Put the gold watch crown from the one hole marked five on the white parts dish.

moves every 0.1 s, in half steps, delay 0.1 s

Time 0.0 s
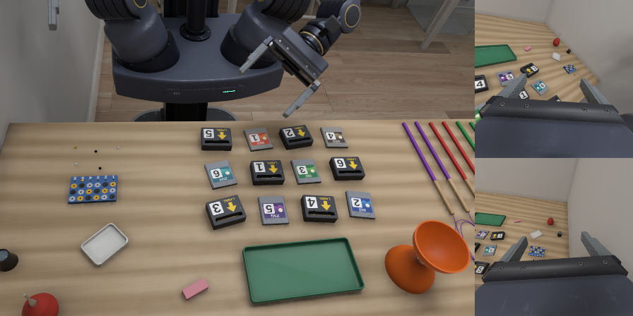C552 R429584369514548413405483475110e440542495 L532615380437539433422467554110e579531467

hold
L484502494501502498500
L459508486502508491493
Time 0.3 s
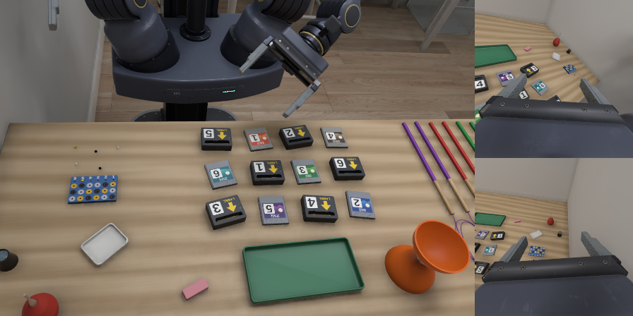C552 R429584369514548413405483475110e440542495 L532615380437540433422467554110e579531467

L432512478501512487500
L414516471502514483484
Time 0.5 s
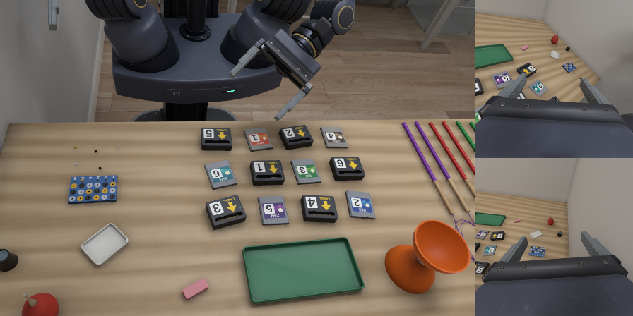C552 R429584369514548413405483475110e440542495 L526616378436543436423470556106e579531464

L403520468503518481500
L403520468503518481492
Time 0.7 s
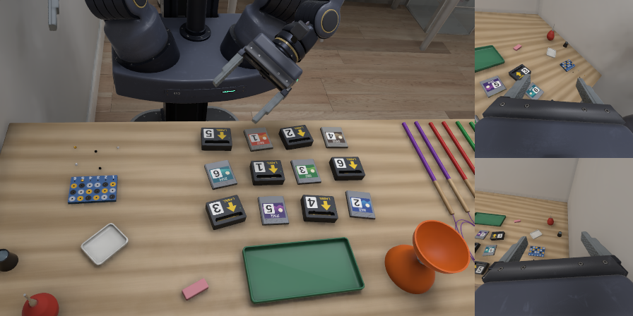C552 R429584369514548413405483475110e440542495 L515619374436548440425475561094e578532457

L405520467501516481500
L403522468501518481491
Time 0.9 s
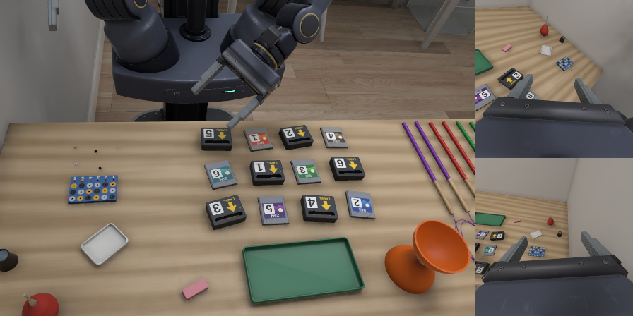C552 R429584369514548413405483475110e440542495 L505621370435553445427479566086e576533448

L414520473502516485500
L432518478501512487500
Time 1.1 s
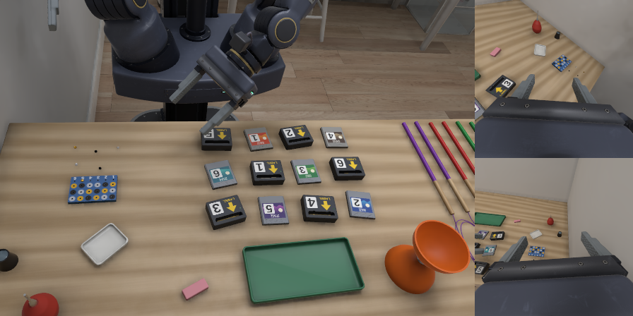C552 R429584369514548413405483475110e440542495 L494624367436558450431484570077e571534439

L448516483501510489500
L447516481501510489500e528552424
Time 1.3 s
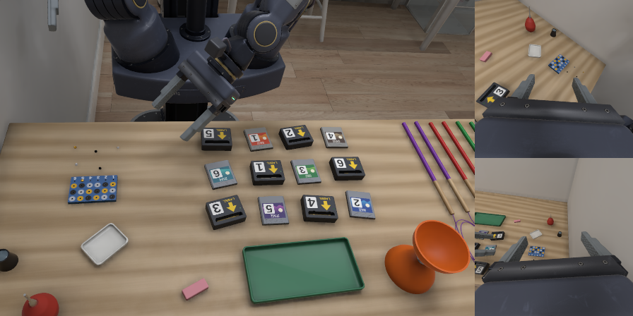C552 R429584369514548413405483475110e440542495 L487626365436561453433487573077e567536432

L433520474500512485500e527576400
L418526470502514483497e495580396
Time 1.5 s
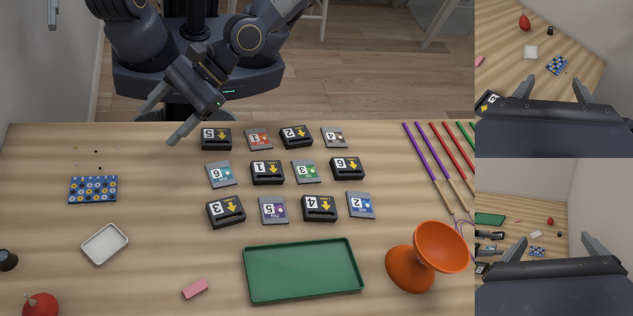C552 R429584369514548413405483475110e440542495 L481628362438565456436489576077e570541424

L409534468504516482500e460576403
L407542471504518482500
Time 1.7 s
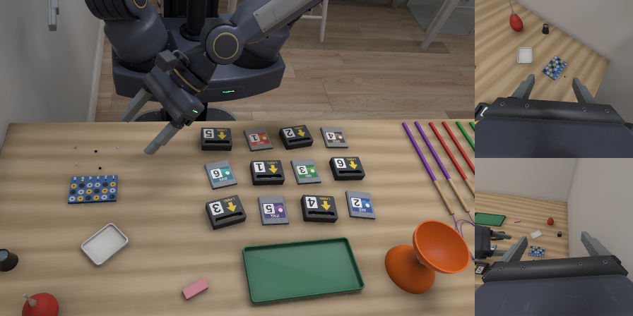C552 R429584369514548413405483475110e440542495 L468633358440571462441493580077e567555407

L412548473501518481500
L425554476501516481500
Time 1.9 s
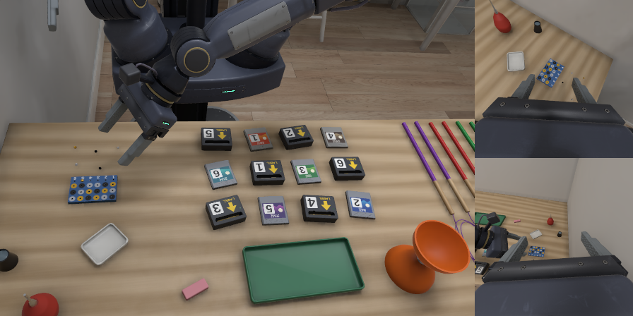C552 R429584369514548413405483475110e440542495 L461637355442574466445495583074e564559402

L446552483500514485500
L470542489500510492500
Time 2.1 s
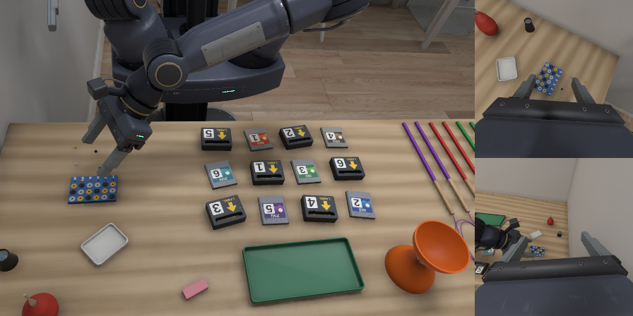C552 R429584369514548413405483475110e440542495 L453643352446579470450498586074e555567395

L486522495
L496506501499502498500
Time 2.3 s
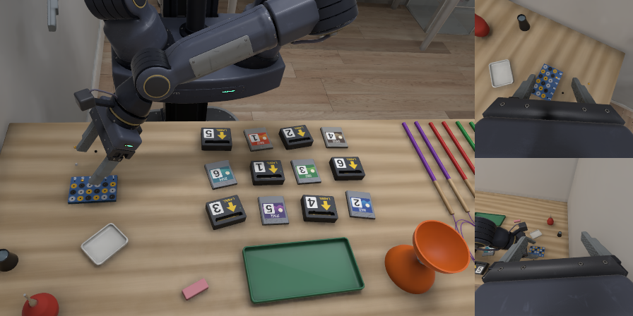C552 R429584369514548413405483475110e440542495 L450647351447580472453499588074e551572393

hold
hold
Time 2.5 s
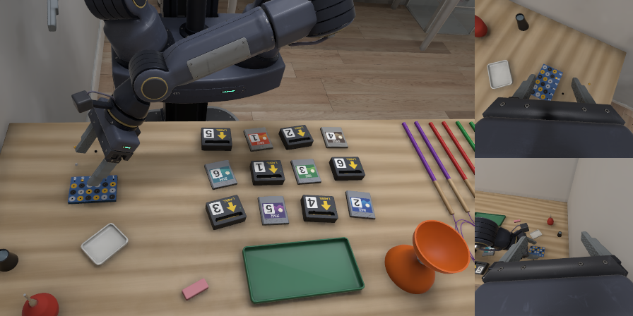C552 R429584369514548413405483475110e440542495 L450647351447580472453500588074e550572392

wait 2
L502496501
hold
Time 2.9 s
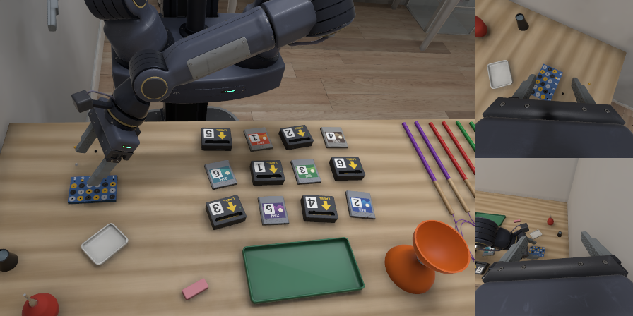C552 R429584369514548413405483475110e440542495 L450647351447580472453500588074e550572392

L502496501
hold
hold
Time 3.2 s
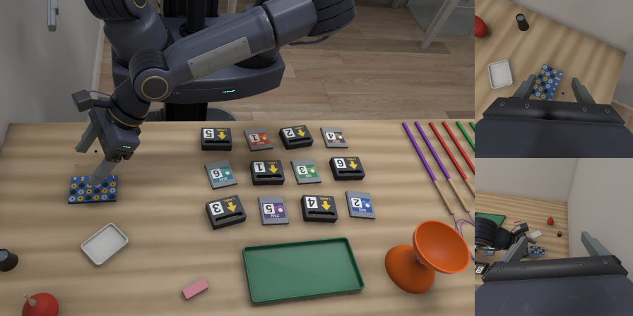C552 R429584369514548413405483475110e440542495 L450647351447580472453500588074e550572392

hold
L488514501500500500460
L475530498500500500460
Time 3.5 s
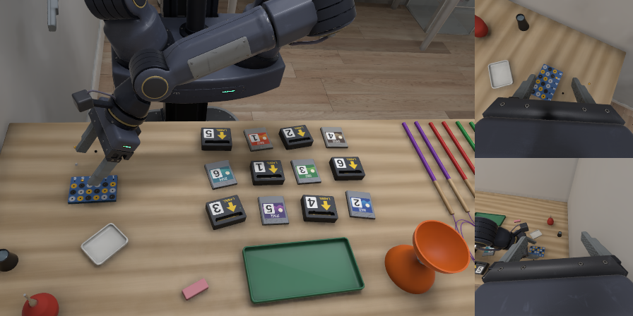C552 R429584369514548413405483475110e440542495 L450647351447580472453500588074e550572392

L473540499500500500460
L479540499
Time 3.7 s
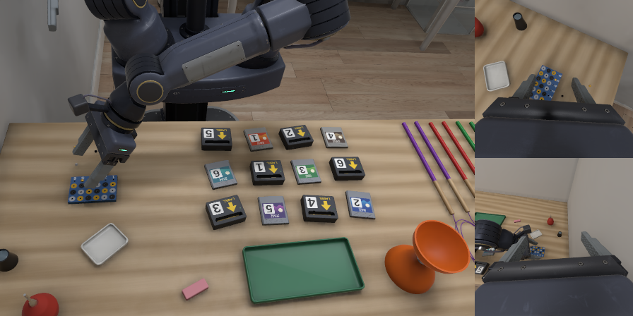C552 R429584369514548413405483475110e440542495 L448650351447580472453500588074e547574391

L488530501498500501460
L496518501498500501469
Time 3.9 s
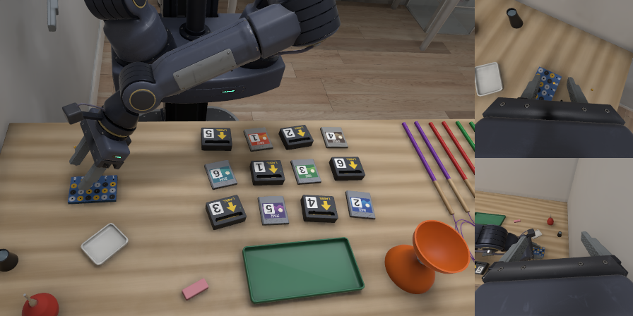C552 R429584369514548413405483475110e440542495 L445656351448580472453500588040e543578390

hold
L501500502
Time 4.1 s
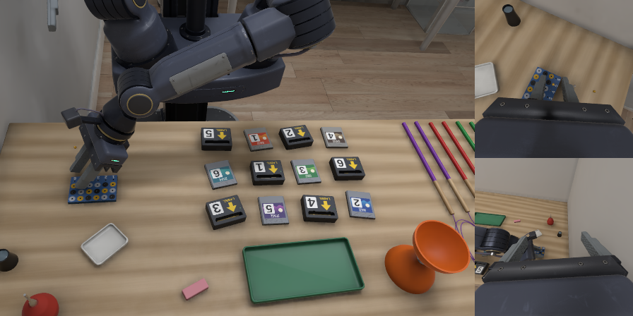C552 R429584369514548413405483475110e440542495 L444657351447580472453500588024e543578390

hold
hold
hold
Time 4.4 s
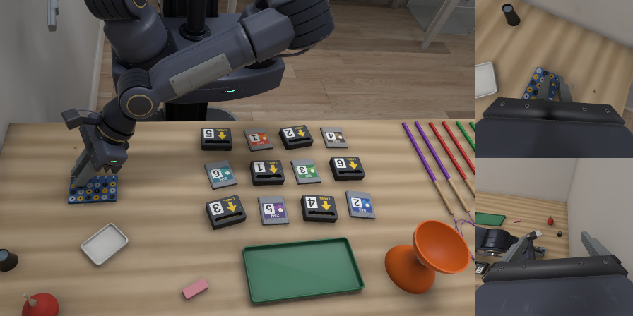C552 R429584369514548413405483475110e440542495 L444658351447580472453500588016e543578390

hold
L502504501
L502508501500500500491
hold
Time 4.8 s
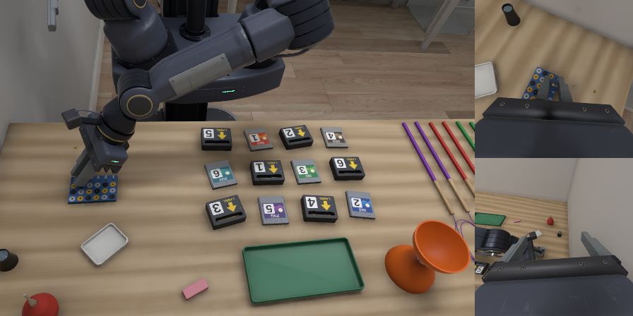C552 R429584369514548413405483475110e440542495 L444658351447580472453500588016e543578390

hold
hold
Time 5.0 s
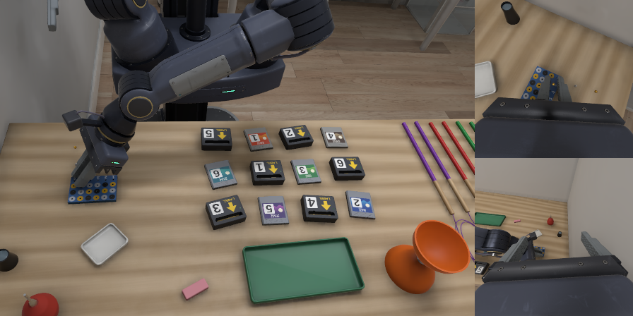C552 R429584369514548413405483475110e440542495 L444659351447580472453500588007e543578390

L501502502500500500497
hold
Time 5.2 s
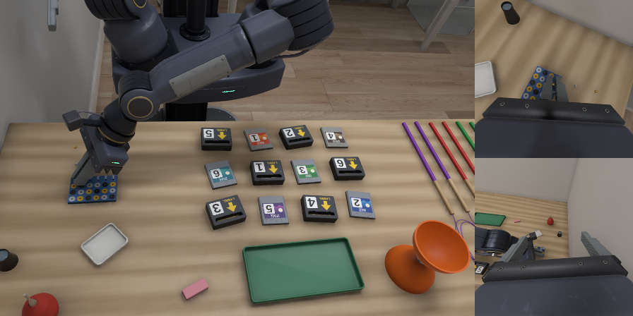C552 R429584369514548413405483475110e440542495 L444659351447580472453500588005e543578390

L501500502
L502496501500500500508
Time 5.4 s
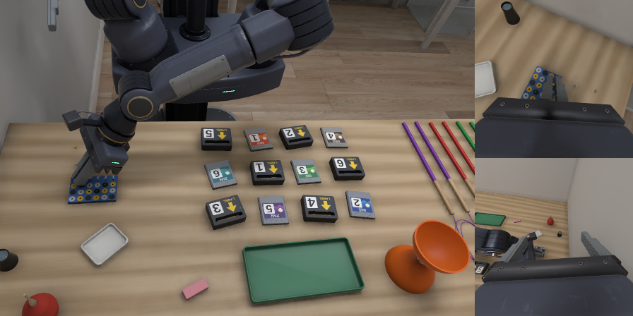C552 R429584369514548413405483475110e440542495 L444659351447580472453500588005e543578390

L502490501
L501480502
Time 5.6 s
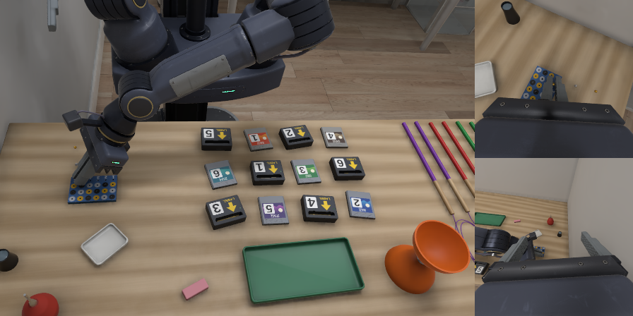C552 R429584369514548413405483475110e440542495 L444658351447580472453500588005e543578390

L501474502
L501468502
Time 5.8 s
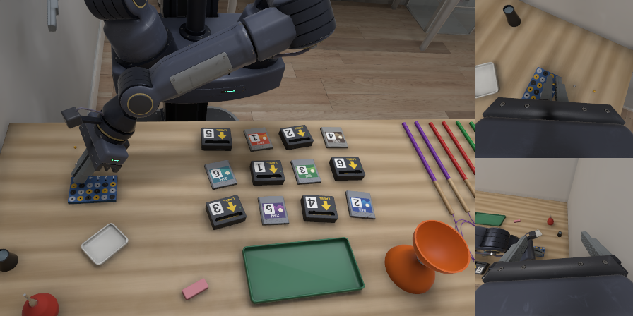C552 R429584369514548413405483475110e440542495 L444656351447580472453500588005e543578390

L501468502
L501480502
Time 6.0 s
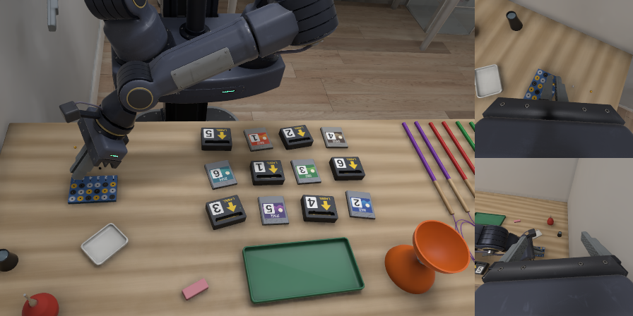C552 R429584369514548413405483475110e440542495 L444653351447580472453500588005e544576390

hold
hold
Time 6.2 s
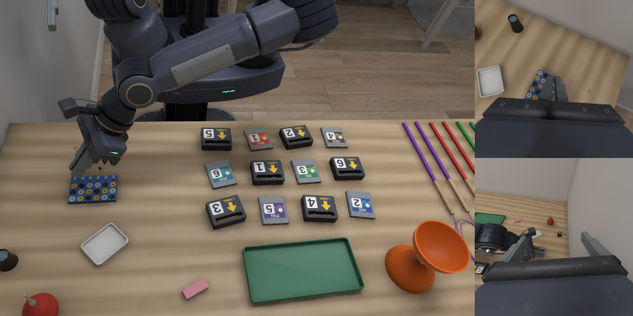C552 R429584369514548413405483475110e440542495 L444651351447580472453500588005e544576391

hold
L512486484500492500500
L523474463499484502500
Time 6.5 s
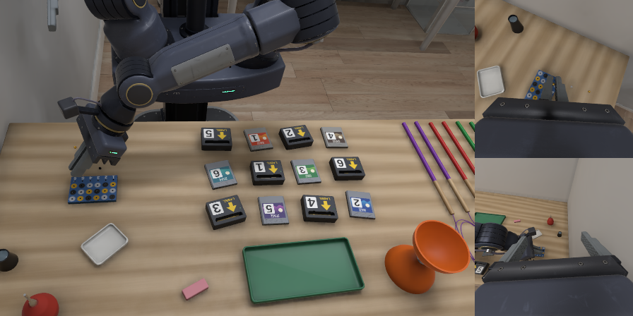C552 R429584369514548413405483475110e440542495 L444651351447580472453500588005e544576391

L534470441499480502500
L542476425498476501500
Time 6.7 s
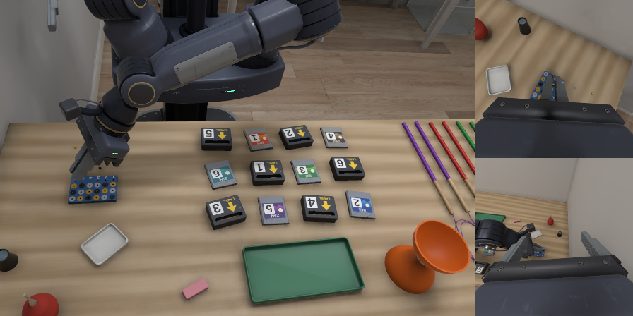C552 R429584369514548413405483475110e440542495 L448648345449580467446500584005e546574391

L548488415498472501500
L550504415498472501500
